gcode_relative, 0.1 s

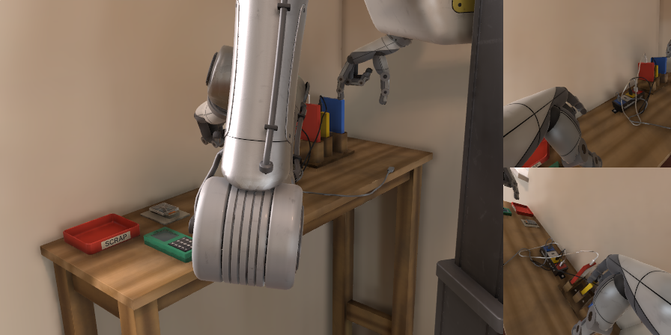R 695 -102 167, 2 9 -100, 50 86 9, 55, tips 11 1 134, 16 98 135, 7 48 80, -11 44 71. L 417 250 148, 31 -23 -92, -90 -39 -20, 56, tips 11 -2 134, 17 -101 136, 7 -47 80, -11 -43 71. Base. Camera -574 415 449, 93 -18 -31, -21 -98 -4

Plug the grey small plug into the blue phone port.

T1 G91 G1 X-9.1 Y-10.6 Z-17.8 A0.8 B2.5 C-1.7 S41.4
T1 M100 (thumb) 0.5 3.6 -3.8
T1 M100 (index) 0.0 -3.3 -3.7
T2 G91 G1 X4.4 Y-14.3 Z4.2 A1.0 B-0.1 C-3.6 S43.0
T2 M100 (thumb) 0.5 -3.7 0.0
T2 M100 (index) 0.2 3.2 -0.1
